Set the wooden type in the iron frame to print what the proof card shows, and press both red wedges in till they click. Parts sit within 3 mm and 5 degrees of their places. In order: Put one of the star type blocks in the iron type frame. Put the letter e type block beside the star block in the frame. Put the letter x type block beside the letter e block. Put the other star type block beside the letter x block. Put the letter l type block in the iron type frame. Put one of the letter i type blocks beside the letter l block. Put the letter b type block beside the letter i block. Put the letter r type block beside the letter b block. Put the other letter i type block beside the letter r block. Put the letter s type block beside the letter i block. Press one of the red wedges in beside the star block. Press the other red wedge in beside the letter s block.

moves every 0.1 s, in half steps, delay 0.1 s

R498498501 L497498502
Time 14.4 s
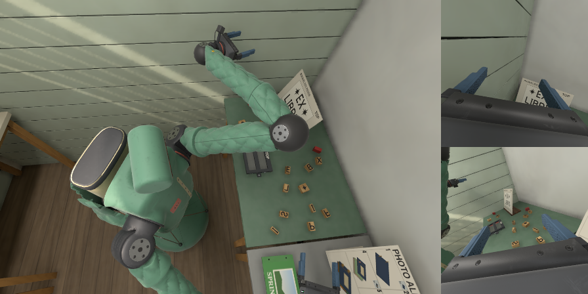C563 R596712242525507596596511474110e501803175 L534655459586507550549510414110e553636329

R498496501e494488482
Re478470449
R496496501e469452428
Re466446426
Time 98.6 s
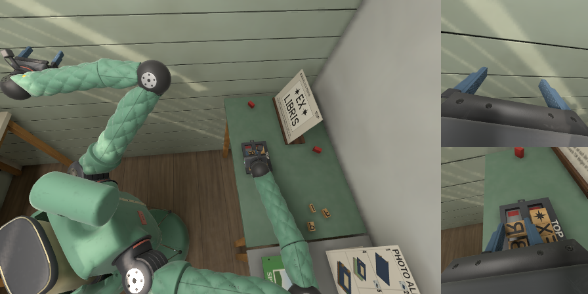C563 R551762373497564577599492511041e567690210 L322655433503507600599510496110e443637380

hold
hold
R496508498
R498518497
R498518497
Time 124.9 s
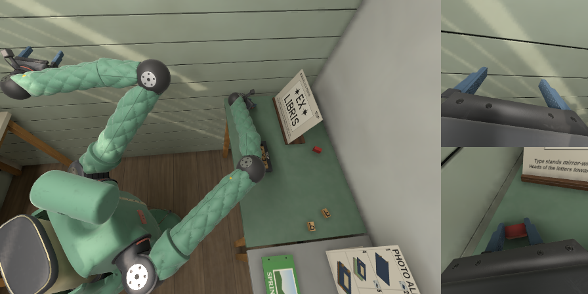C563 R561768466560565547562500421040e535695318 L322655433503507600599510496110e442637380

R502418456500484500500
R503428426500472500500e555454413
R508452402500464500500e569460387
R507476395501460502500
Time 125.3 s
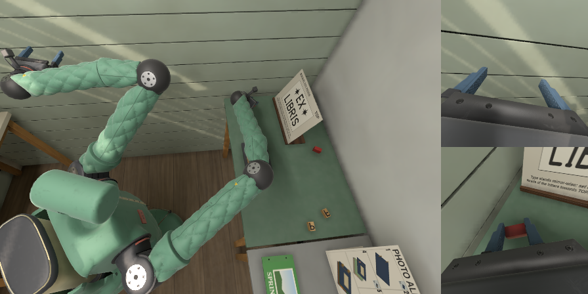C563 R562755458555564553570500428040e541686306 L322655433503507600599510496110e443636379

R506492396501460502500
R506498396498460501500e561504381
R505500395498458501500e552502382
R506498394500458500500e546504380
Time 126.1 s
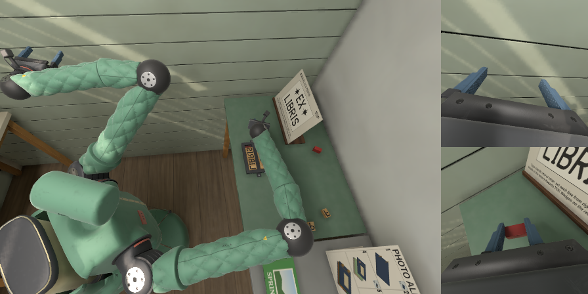C563 R564752413515564576598500481040e564681247 L322655433503507600599510496110e442637380

R502506402500460500500
R503514403500462500500
R500526433501474502500
R500538466501486502500
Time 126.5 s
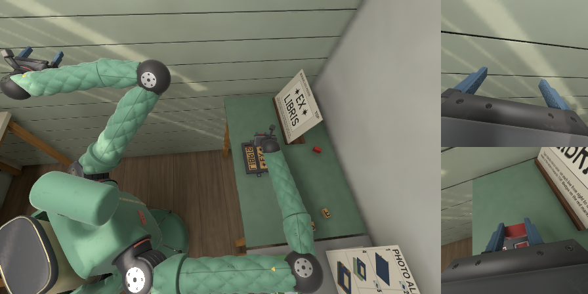C563 R565753395497564576600499505040e568689230 L322655433503507600599510496110e442637380

R496530491500494500500
hold
R497498500
hold
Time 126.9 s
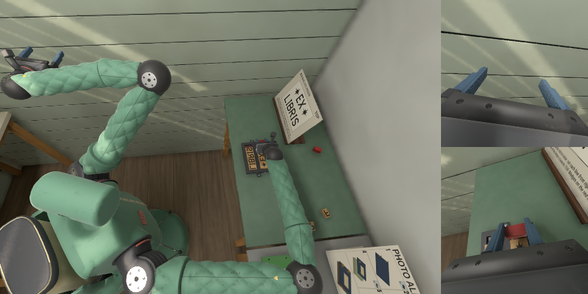C563 R566759391491564576599500511040e570696225 L322655433503507600599510496110e442637380

hold
hold
R496498501
R494498505
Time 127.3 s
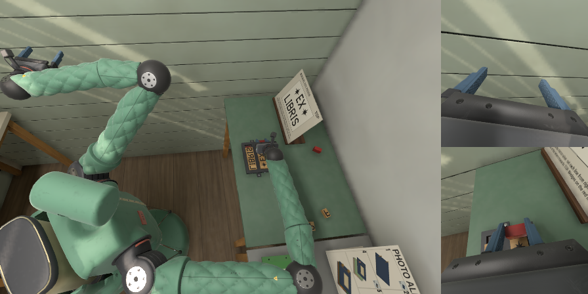C563 R566759390492564576599500511040e570696225 L322655432503507600599510496110e443637380

hold
R496498501
hold
hold
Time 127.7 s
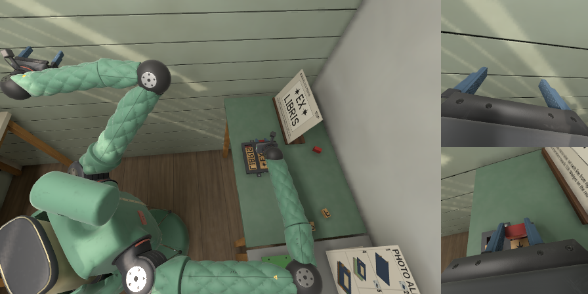C563 R565759391492564576599500511040e570696225 L322655433503507600599510496110e443637380

R497510500
R497520502497500500500
R497522502e503514518
R496516501e502510516
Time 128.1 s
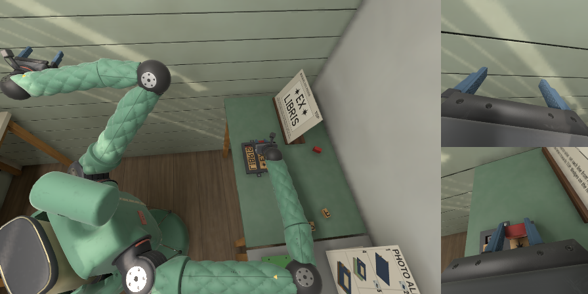C563 R565762391491564576599500511040e570697226 L322655432503507600599510496110e443637380

R497516500e502512513
R497516500
R497516500
R497516500
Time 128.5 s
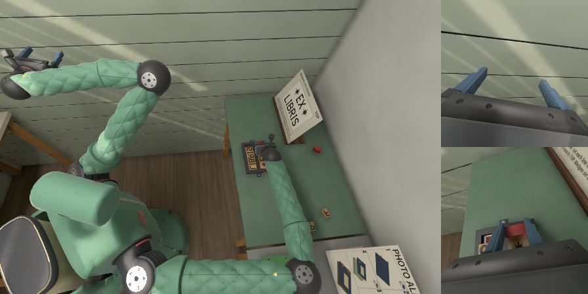C563 R565767391492565576599500511040e570698227 L322655433503507600599510496110e443637380

R497516500
hold
R497512500
R497508500
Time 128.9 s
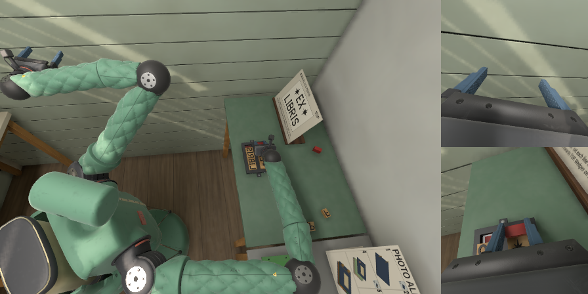C563 R565767391492564576599500511040e570699227 L322655432503507600599510496110e443637380

R497506500
hold
hold
R497500500
R497496500
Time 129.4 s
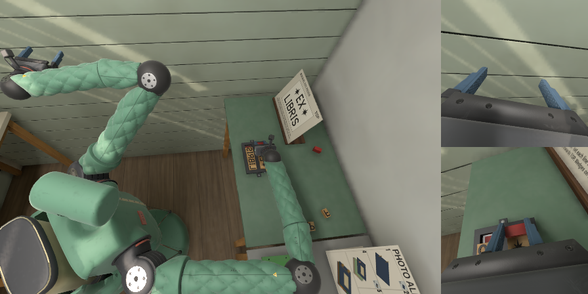C563 R565767391492564576599500511040e570699227 L322655433503507600599510496110e443637380

R497494500
hold
hold
R497498500
R497500500
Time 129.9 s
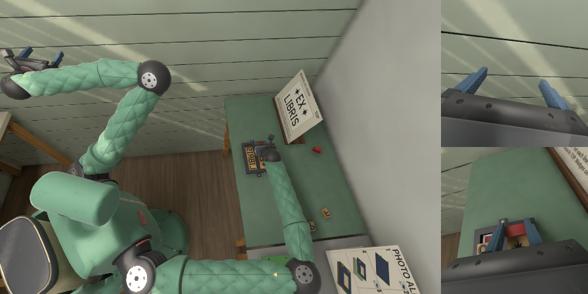C563 R565767391492564576599500511040e570698227 L322655433503507600599510496110e443637380

hold
hold
R497500500500500500515
hold
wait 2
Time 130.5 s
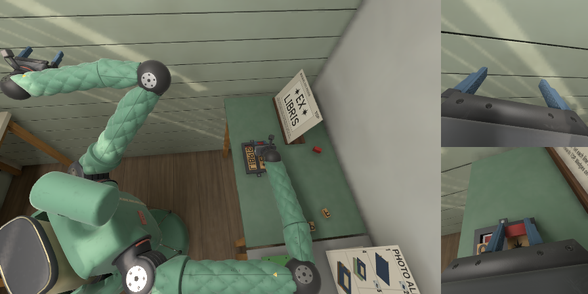C563 R565767391491564576599500511040e570699227 L322655433503507600599510496110e443637380

hold
hold
R497492500
R499464498
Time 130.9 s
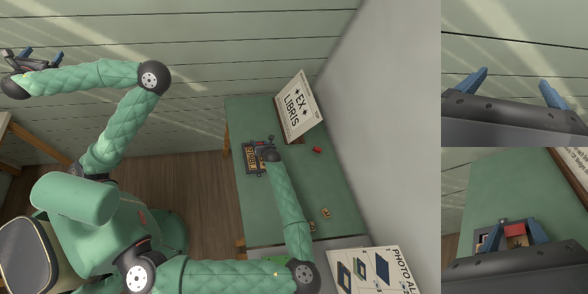C563 R565767391491564576599500511055e570699227 L322655433503507600599510496110e443637380

R508434494500502500500
R541424485500510500500e495478486
R578440478500516500500e495482484
R603462479500520500500e499496488
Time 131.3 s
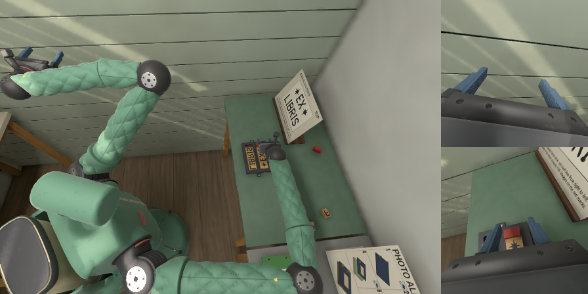C563 R574754388496564576600500505055e569694222 L322655432503507600599510496110e443637380

R614484483500522500500
R621494486499524498500
R618496488499524498500
R618494488500524500500
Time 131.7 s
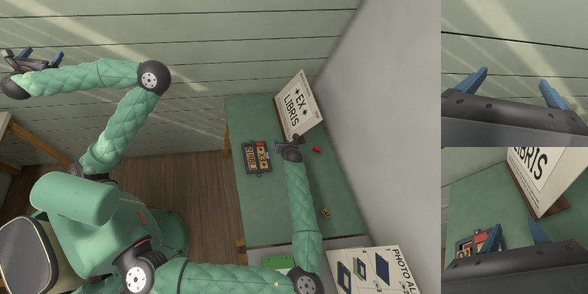C563 R599753385508565576599500489055e569694221 L323655433503507600599511496110e443637380

R617496491502524499500
R617496491500524497500e503510535
R618496492500524497500e504510542
R618494495500524500500e504514549
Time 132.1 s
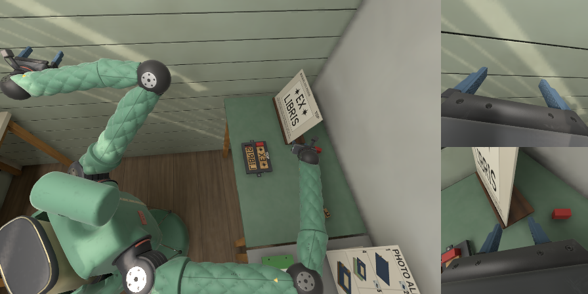C563 R621753383519565574597500475055e570696223 L322655433503507600599510496110e442637380

R620498498500524500500e504518559
R611504503500524497500
R600516508500522497500
R564528510499514498500
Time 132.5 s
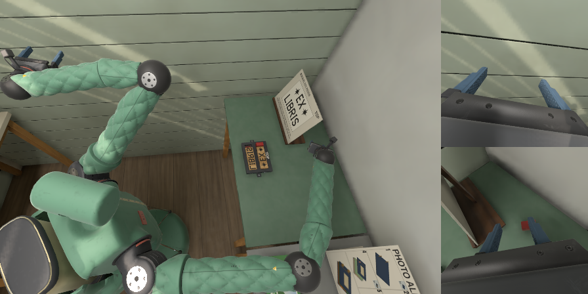C563 R646754383531564570591501459055e570697231 L322655433503507600599510496110e442637380

R528536507
R502526503
R498506501502502499500
hold
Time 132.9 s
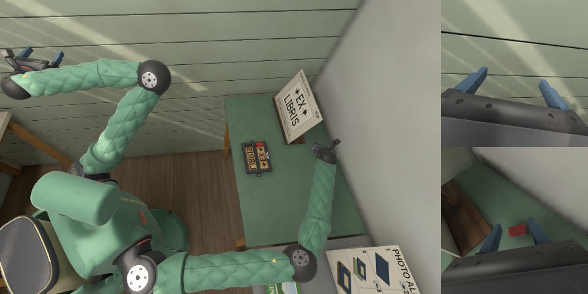C563 R653760384534565568589500455055e571702237 L323655433503507600599510496110e442637380

R496496501
hold
hold
R499510506
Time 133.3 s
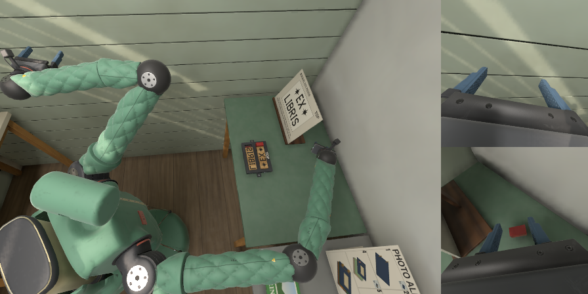C563 R652760384534564568589501455055e571701237 L322655433503507600599510496110e442637380

R503524510
R503532510499500498500
R501528504
R498520501
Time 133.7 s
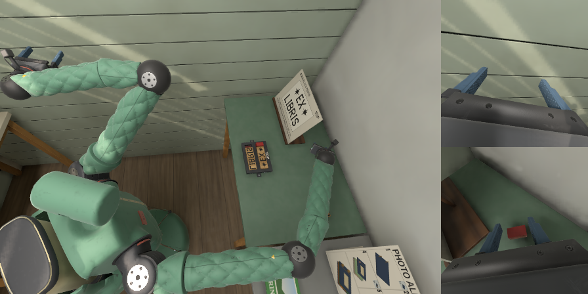C563 R654766386535565568589500455055e571705240 L322655433503507600599510496110e442637380

R497516500
R494508499
hold
hold
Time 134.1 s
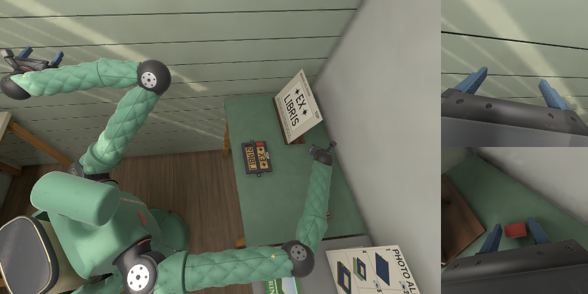C563 R653769386535564568589500455055e571706241 L322655433503507600599510496110e442637380

hold
hold
hold
R497494500
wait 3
R496494501500500500460
R496494501500500500460
R494496499500500500460
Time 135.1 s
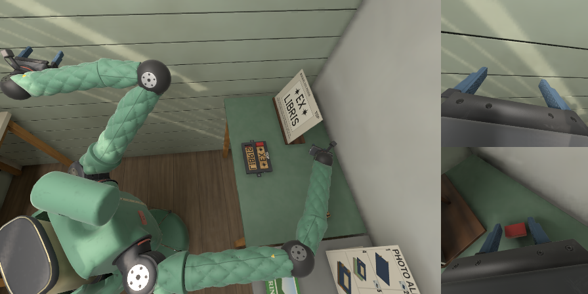C563 R654769386535564568589500455047e571706241 L322655433503507600599510496110e442637380

R496496498500500500490
R496478498500500500490
R493448498500500500490
R474424495500496500500e496474495
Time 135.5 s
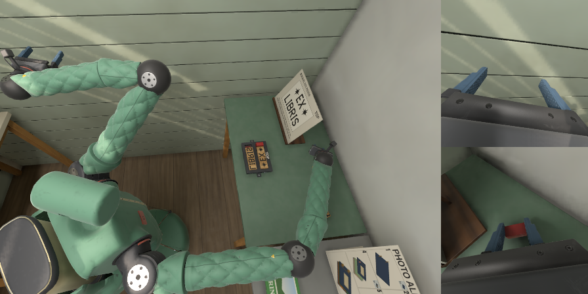C563 R653767385534565568589500455040e571704240 L322655433503507600599510496110e442637380

R442420488500490500500
R415432488500486500500
R395456493500484500500
R385478495500482500500
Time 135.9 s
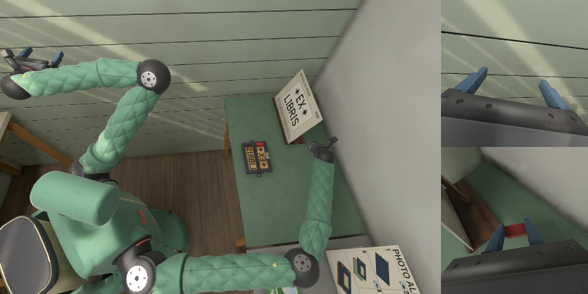C563 R644754384531564570592500460040e570697233 L322655432503507600599510496110e442636380

R382492498500480500500e498492474
R378496500500480500500
R378498503498480501500
R380498502498480501500
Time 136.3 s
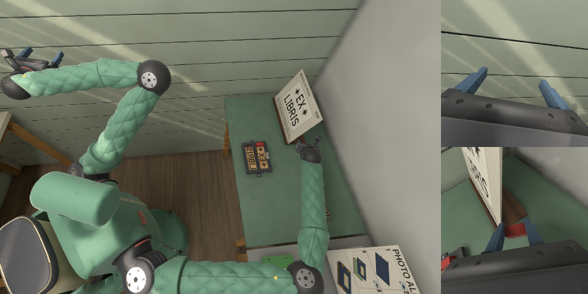C563 R620751383522564574596500472040e569692224 L322655433503507600599510496110e442637380

R377498501500480500500
R376498504500480500500e499496498
R380498506500480500500
R379498507500480500500
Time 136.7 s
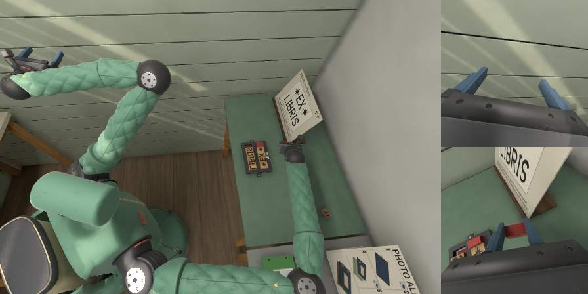C563 R596751384512564576599500485040e568690219 L322655432503507600599510496110e442637380

R378498506500482500500
R382496508498482501500e500496517
R380496509498480501500e499494523
R385504512500480500500
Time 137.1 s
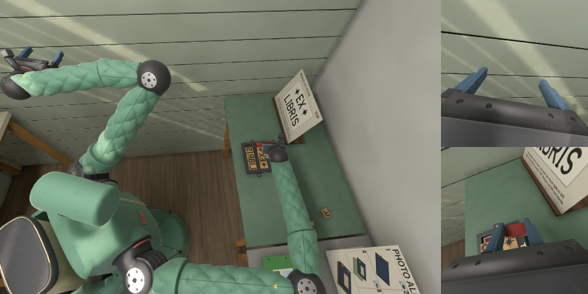C563 R571751385502564576600500498040e567687220 L322655433503507600599510496110e443637380

R391516518500482500500
R417528516500486500500
R455538510
R485534503
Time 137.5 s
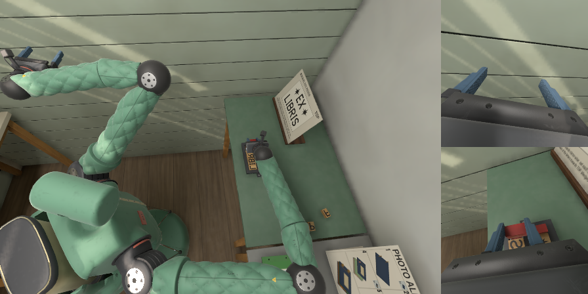C563 R551755388492565576599500510040e567686225 L322655433503507600599510496110e443637380

hold
hold
R496496498500500500500
Re501502512
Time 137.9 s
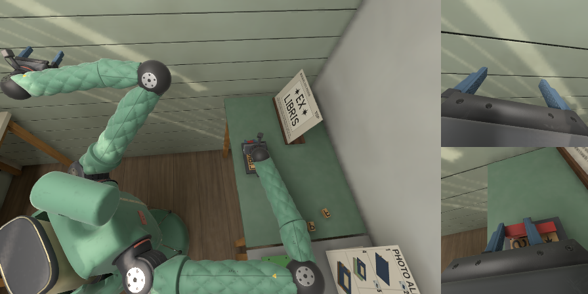C563 R549759389491564576599500511040e568688226 L322655433503507600599510496110e443637380

hold
hold
hold
hold
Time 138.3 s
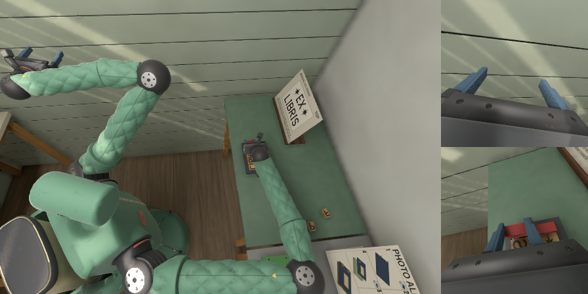C563 R549759389491565576599500511040e568687227 L322655433503507600599510496110e443637380

hold
R497498500
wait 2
R497498500
hold
R497500500
R497510500
R497520500497500500500
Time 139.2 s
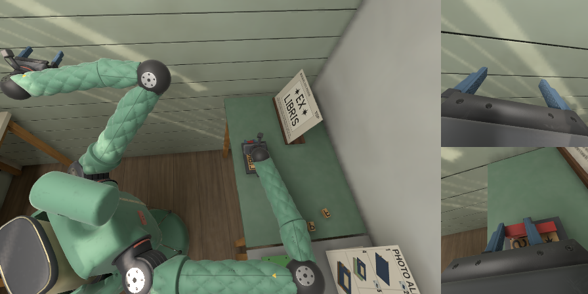C563 R549760389491564576599500511040e568688227 L322655433503507600599510496110e443637380

R497522500
R497516500
R497514500
R496516501
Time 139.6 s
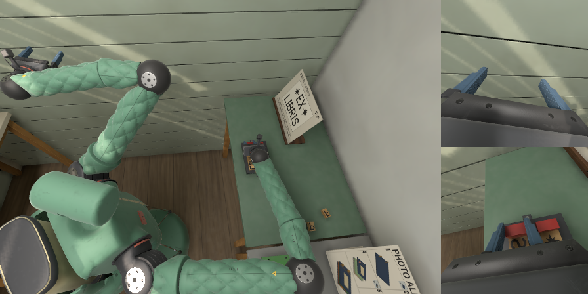C563 R549764389491565575599500511040e568689228 L322655433503507600599510496110e443637380

R496518501
R497516500
R497516500
hold
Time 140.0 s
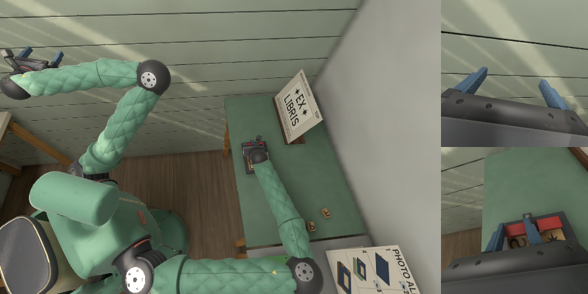C563 R549767389491565576599500511040e569691228 L322655433503507600599510496110e443637380

R497512500
R497508500e499502513
hold
hold
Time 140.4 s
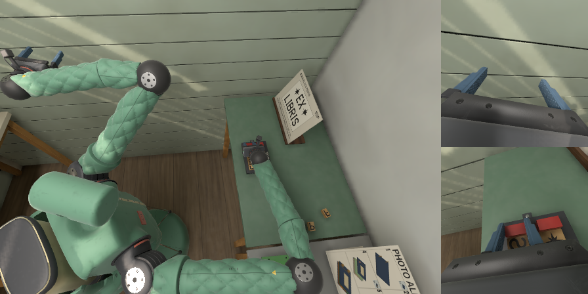C563 R549767389491564576599500511040e569691229 L322655433503507600599510496110e443637380

hold
hold
R497502500
R497496500
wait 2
